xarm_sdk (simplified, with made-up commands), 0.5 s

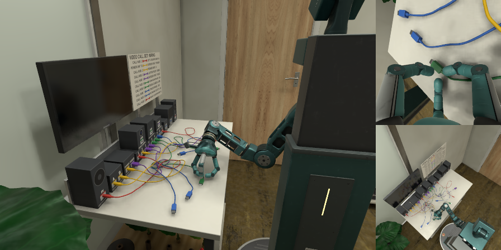R -34 404 20, -58 5 -81, 81 -6 -58, 21, tips 0 -18 136, 16 9 137, -16 9 136. Base. Camera -777 282 535, 91 22 -35, 23 -97 -1
arm.set_servo_cartesian([-34.3, 404.3, 19.6, -144.5, -0.1, 85.6])
arm.set_gripper_position(119)
arm.move_thumb(0.0, -18.5, 136.4)
arm.move_index(16.2, 9.3, 136.7)
arm.move_middle(-16.2, 9.4, 136.3)
base.move(0.0, 0.0, 0.0)

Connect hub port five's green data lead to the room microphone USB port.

arm.set_servo_cartesian([-39.3, 404.7, 5.6, -144.5, -0.1, 85.9])
arm.set_gripper_position(50)
arm.move_thumb(0.0, -11.5, 136.4)
arm.move_index(10.0, 5.7, 136.8)
arm.move_middle(-12.2, 7.4, 136.3)
base.move(0.2, 0.0, 0.0)
